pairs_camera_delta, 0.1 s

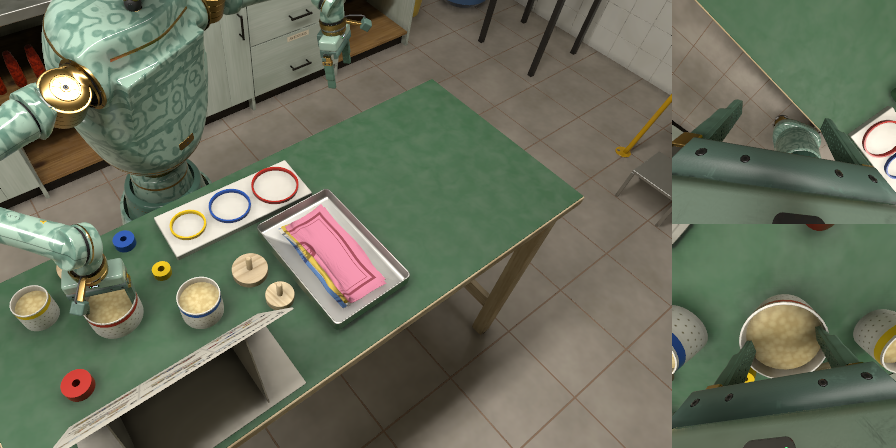R -478 166 1102, -5 61 79, -96 20 -21, 85. L 10 -420 1436, 12 65 75, -34 74 -58, 110. Base. Camera 1905, 5 -60 -80

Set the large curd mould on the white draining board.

R: position x=+0 y=-1 z=-2 rotation rx=-0.1 ry=-0.1 rz=+0.1 grip=+11 | L: position x=+0 y=+0 z=+0 | base forward=+0 left=+0 turn_left=+0.0
